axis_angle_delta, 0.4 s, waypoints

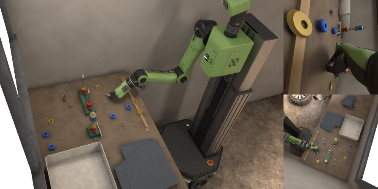R 601 -186 814, 50 -51 -69, 72 70 0, 3, tips 15 34 124, 16 60 125, 6 44 64, -10 42 57. Base. Camera 1004 919 2109, -33 -60 -73, -92 37 11

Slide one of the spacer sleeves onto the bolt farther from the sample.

position: 0.0 0.0 2.5; rotation: 0.60 0.64 -0.48 3.3; gripper: 0.0; thumb: 0.1 1.1 -0.3; index: 0.1 -1.1 -0.3; middle: 0.0 0.1 -0.1; ring: 0.0 0.0 0.0
